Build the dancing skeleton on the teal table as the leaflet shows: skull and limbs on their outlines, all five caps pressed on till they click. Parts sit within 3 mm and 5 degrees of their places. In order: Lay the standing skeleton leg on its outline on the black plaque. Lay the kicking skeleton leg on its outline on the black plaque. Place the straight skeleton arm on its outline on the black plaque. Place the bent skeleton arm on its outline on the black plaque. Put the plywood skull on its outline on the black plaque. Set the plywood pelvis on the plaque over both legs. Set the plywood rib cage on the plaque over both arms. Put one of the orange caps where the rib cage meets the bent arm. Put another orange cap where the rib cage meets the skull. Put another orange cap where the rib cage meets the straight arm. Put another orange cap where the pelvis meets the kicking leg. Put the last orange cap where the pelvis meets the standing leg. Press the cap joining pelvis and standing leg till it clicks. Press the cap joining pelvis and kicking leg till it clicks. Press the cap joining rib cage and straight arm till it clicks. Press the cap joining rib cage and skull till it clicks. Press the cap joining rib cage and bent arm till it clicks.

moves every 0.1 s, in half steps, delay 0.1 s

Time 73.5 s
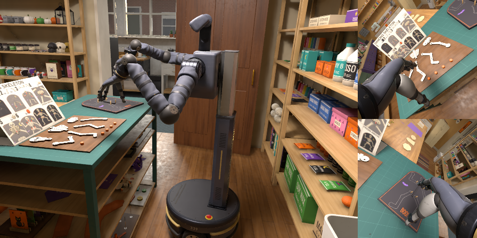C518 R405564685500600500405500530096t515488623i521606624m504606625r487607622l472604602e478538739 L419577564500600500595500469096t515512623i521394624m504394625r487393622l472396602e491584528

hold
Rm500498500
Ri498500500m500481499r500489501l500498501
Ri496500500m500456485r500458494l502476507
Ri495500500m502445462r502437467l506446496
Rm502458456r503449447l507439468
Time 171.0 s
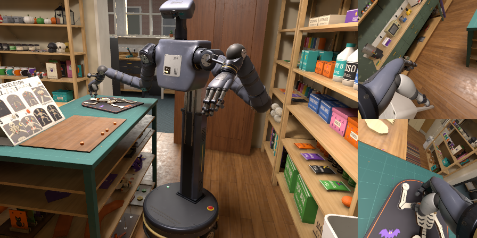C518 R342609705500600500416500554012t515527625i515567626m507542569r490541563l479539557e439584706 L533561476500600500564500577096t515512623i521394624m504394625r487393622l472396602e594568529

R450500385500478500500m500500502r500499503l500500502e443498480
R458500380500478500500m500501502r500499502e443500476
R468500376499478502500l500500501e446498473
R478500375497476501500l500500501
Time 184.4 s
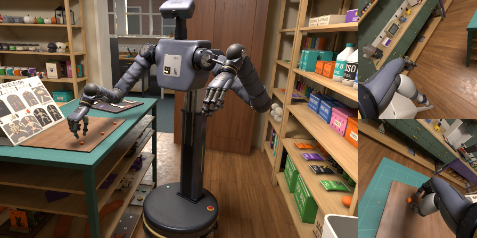C518 R386615531500600501454501411013t515527624i515567625m507543574r490540566l479539560e407589629 L533561476500600500564500577096t515512623i521394624m504394625r487393622l472396602e594568529

R499508502
hold
hold
hold
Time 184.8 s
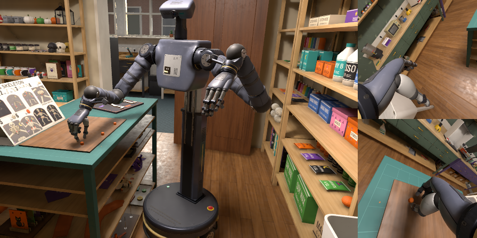C518 R386616531500600500453500411013t515527624i515567625m507543574r490540566l479539560e407589630 L533561476500600500564500577096t515512623i521394624m504394625r487393622l472396602e594568529

R500514500
R500526500
R500528500
R500522500
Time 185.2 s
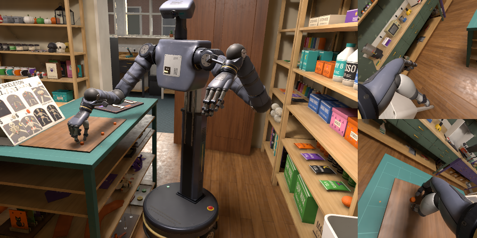C518 R386621531500600500453500412013t515527624i515567625m507543574r490540566l479539560e408590630 L533561476500600500564500577096t515512623i521394624m504394625r487393622l472396602e594568529

R500512500
hold
hold
Rt500504500i500496500
hold
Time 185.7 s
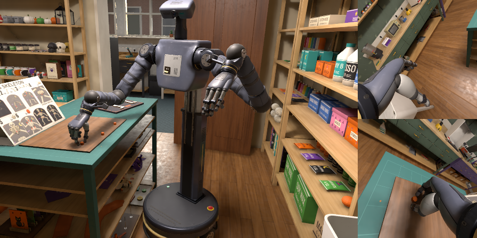C518 R386622531500600500453500411012t515528624i515566625m507543574r490540566l479539560e409591630 L533561476500600500564500577096t515512623i521394624m504394625r487393622l472396602e594568529

Rt500504500i500496500
Rt500504500i501495500
hold
Rt500503500i501495500
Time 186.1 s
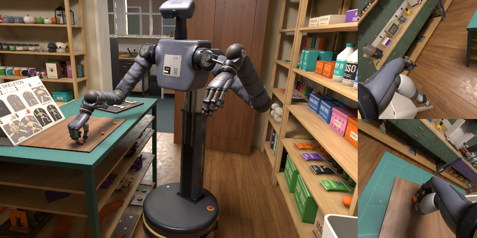C518 R386622531500600500453500412005t515533624i516562626m506543574r490540566l479539560e409591630 L533561476500600500564500577096t515512623i521394624m504394625r487393622l472396602e594568529

Rt500499500i500498500
Rt500504499i500495499m500500499r500500499
Rt500508498i501491497m500500497r500500497l500500498
Rt501512497i502489496l501500497
R500496500m500500497r500500497
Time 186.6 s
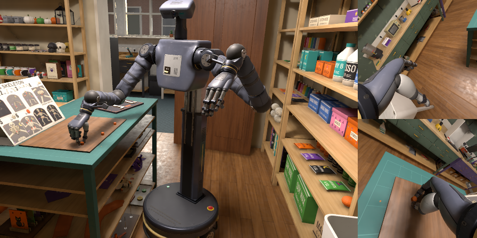C518 R386622531500600500453500412003t515534624i516559625m507543572r490540564l478539558e409591630 L533561476500600500564500577096t515512623i521394624m504394625r487393622l472396602e594568529

R500486500t501508498i501493498m500500497r500500497l501501497
R500468509500502500500t500505499i500496499m500500497r500500497
R497450523500506500500m500500497r500500497l500500498
R493444548500514500500m500500497r500501498l500501498
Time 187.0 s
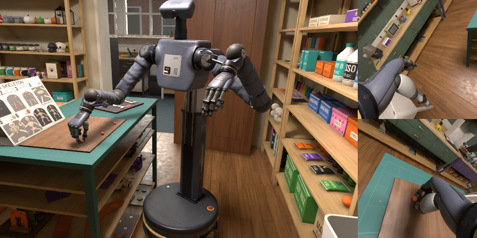C518 R386617533500600500452500412003t515534624i516560625m507544569r490540561l479540555e407590631 L533562475500600500564500577096t515512623i521394624m504394625r487393622l472396602e594568529

R491454576500522500500t501506498
R488470599500528500500t501507498i501493498m500501498
R486486616500534500500t501508498i501492498m500501498r499501499l500500499
R485496622502536501500t501509497i501491497m500501498r499501498l500500498
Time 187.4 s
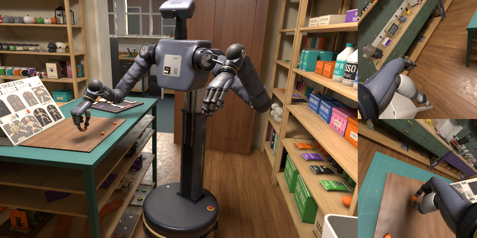C518 R384609547500600499440499420003t515534624i516560625m507544566r490541559l479541553e406591641 L533562475500600500564500577096t515512623i521394624m504394625r487393622l472396602e594568529

R486500625503536499500t501510497i502490497m500500498
R486502625501536498500t501511496i502489496m500500498r500501498
R484502624501536498500l500501499e516492602
R484500624503536499500r500501499
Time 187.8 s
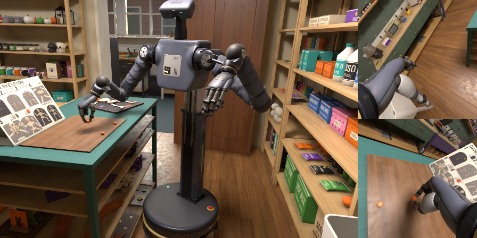C518 R380609578500600499419499442002t515535624i516559625m507545564r490542557l478541552e410593669 L533562476500600500564500577096t515512623i521394624m504394625r487393622l472396602e594568529

R484500624502536501500
R484502624502536501500
R486502625503538499500
R486500625501538498500
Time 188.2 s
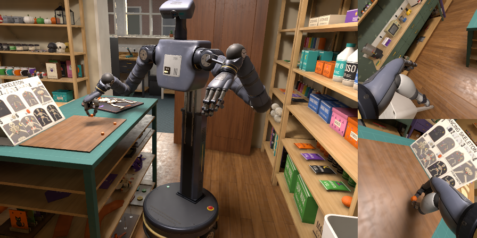C518 R377608601500600499407499463002t515534624i516559625m507545563r490543556l478542551e416590685 L533561476500600500564500577096t515512623i521394624m504394625r487393622l472396602e594568529

R485500627500536500500
R485502627502536501500
R484502624503536499500
R484502624503538499500
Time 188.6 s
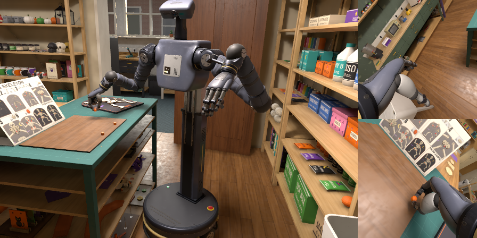C518 R374608629500600499401500490002t515535624i516559625m507545563r490543556l478542551e430585703 L533561476500600500564500577096t515512623i521394624m504394625r487393622l472396602e594568529

R483502626502538501500
R485502627502536501500
R485502627502536501500e564484524
R485502627502538501500
